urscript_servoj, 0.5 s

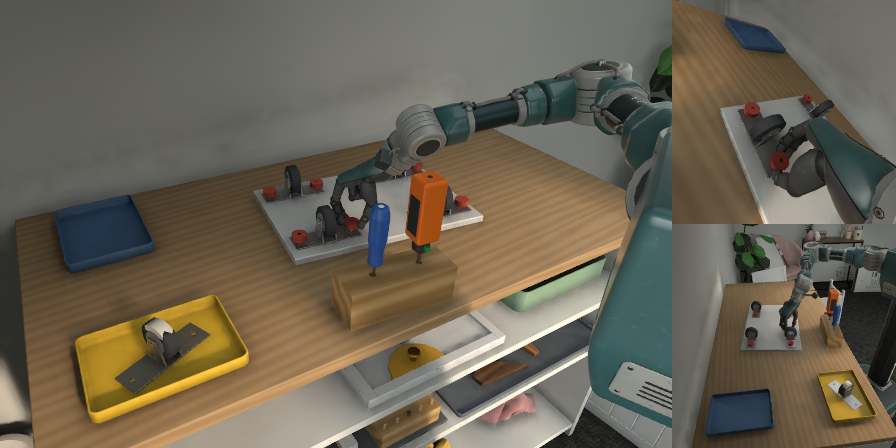R joints 86 66 -98 112 57 -52 57, 549 -214 41, -1 10 -99, 100 5 -1, 22, tips 14 29 124, 24 67 125, 6 66 125, -10 43 56, -22 41 51. Torso joints 608. Base. Camera 129 501 557, 46 -71 -54, -83 -55 3
servoj([1.5004, 1.1500, -1.7092, 1.9597, 0.9923, -0.9069, 1.0014])
rq_move(195)
set_thumb([0.014, 0.029, 0.124])
set_index([0.024, 0.067, 0.125])
set_middle([0.006, 0.066, 0.125])
set_ring([-0.010, 0.043, 0.056])
set_little([-0.022, 0.041, 0.051])
set_torso([0.608])
set_base([0.000, 0.000, 0.0000])

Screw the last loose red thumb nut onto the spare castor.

servoj([1.4105, 0.8573, -1.5978, 1.9225, 0.8142, -1.7133, 2.0971])
rq_move(235)
set_thumb([0.016, 0.042, 0.120])
set_index([0.022, 0.058, 0.123])
set_middle([0.006, 0.060, 0.123])
set_ring([-0.011, 0.043, 0.056])
set_torso([0.609])
set_base([0.000, 0.000, -0.0003])
